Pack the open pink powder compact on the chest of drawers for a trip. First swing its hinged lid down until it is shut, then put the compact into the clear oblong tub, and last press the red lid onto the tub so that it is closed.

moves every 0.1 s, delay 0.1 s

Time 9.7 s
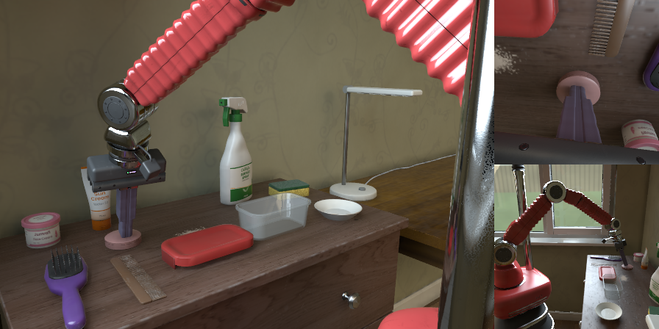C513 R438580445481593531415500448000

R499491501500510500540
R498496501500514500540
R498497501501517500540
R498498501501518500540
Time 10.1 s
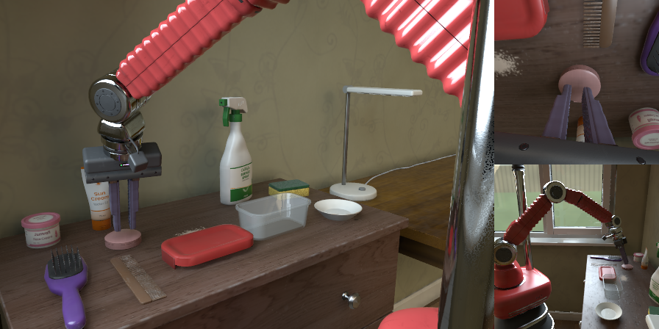C513 R438577445486593534407500462022

R498498501500518500540
R498497501500518500540
R498498500500518499540
R498498500500518500537
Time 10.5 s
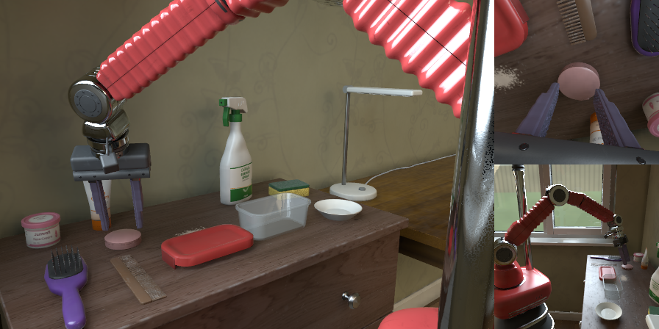C513 R437576445495593536401500488058

R498499500500518500500
R498497500501517500500
R499498500501516500500
R499498500500512500500
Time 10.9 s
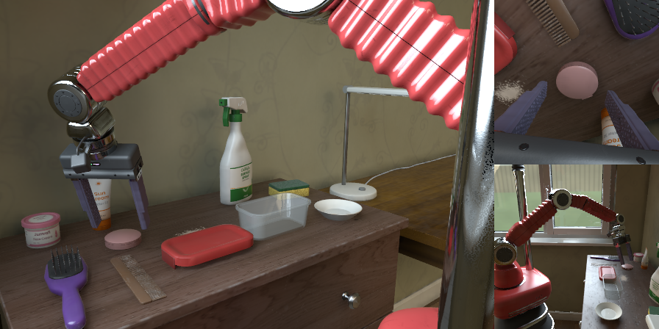C513 R436576445505593537401500513090

R499499500500508500500
hold
hold
hold
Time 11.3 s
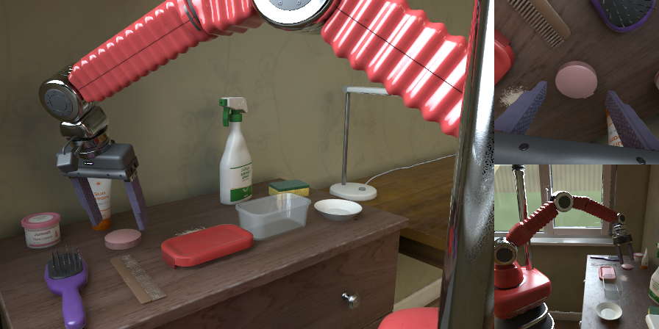C513 R436576445508593536403500523090

R501502500
R501507501
R502514502
R502518503
R502516503
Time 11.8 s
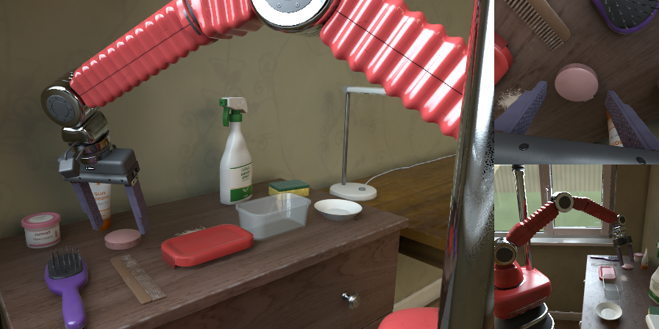C513 R436579446508593536403500523090

R501510502
R501504501
hold
hold
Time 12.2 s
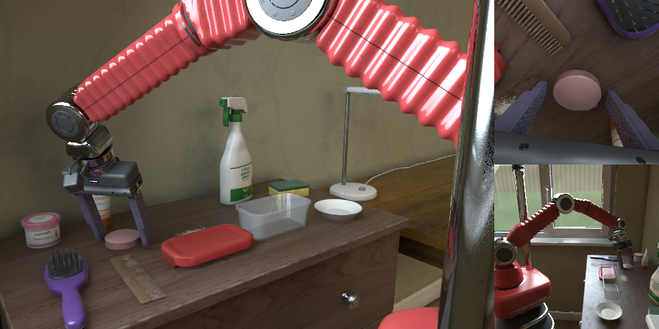C513 R437584447508593536403500523090

R500499500500500500474
hold
hold
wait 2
R500499499
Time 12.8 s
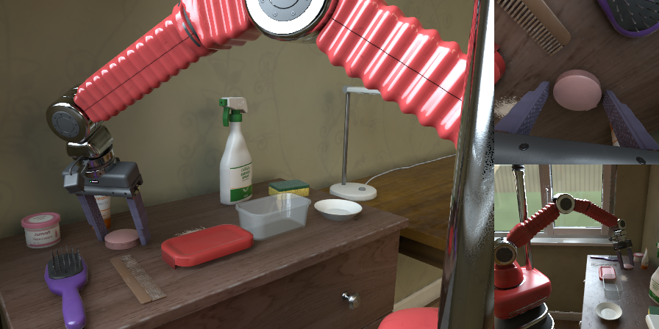C513 R437584447508593536403500523079

hold
hold
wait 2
R504495501500498500500
R510489503500496500500
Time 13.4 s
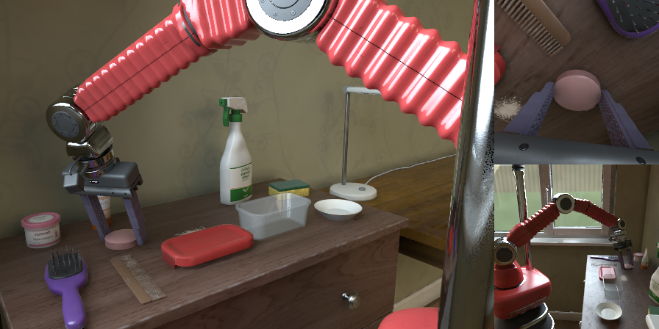C513 R437584447508593536403500523069

R520479505500492500500
R528471507499489500500
R536467509499486500500
R543468511500484499500
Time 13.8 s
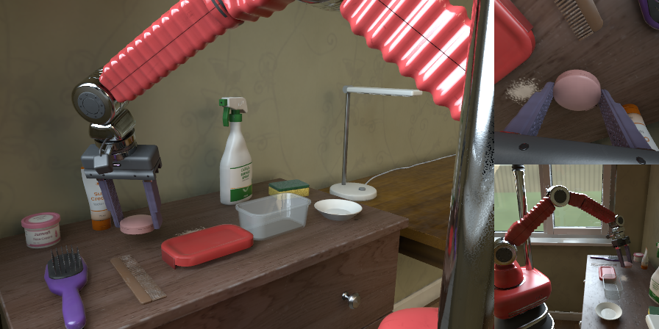C513 R446575449503593536400499510069

R548473511500483499500
R550480512500483500500
R552488512499484500500
R553492512499484499500
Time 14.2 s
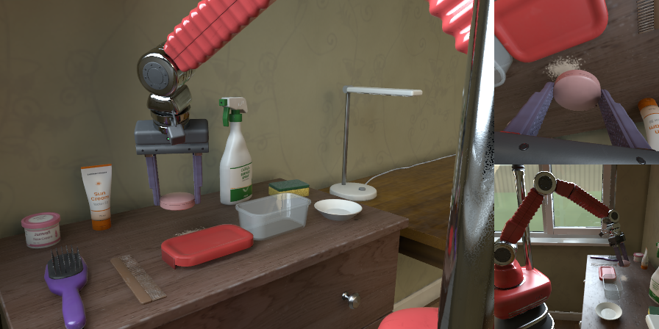C513 R466566454494593536401499485069

R553495512500484499500
R553496512500484500500
R553497512500484500500
R553497512500484499500
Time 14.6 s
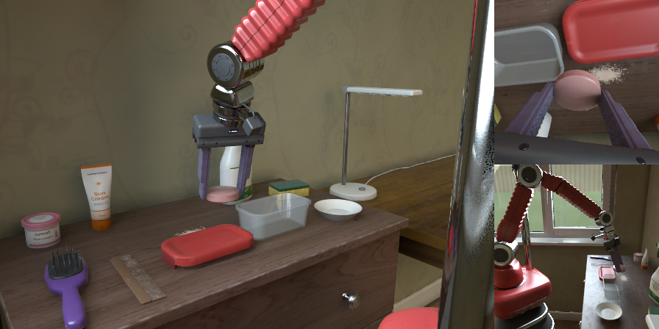C513 R488564460485593534407499462069

R550497511500485499500
R544497510500486499500
R532498507500490499500
R520498504500494499500
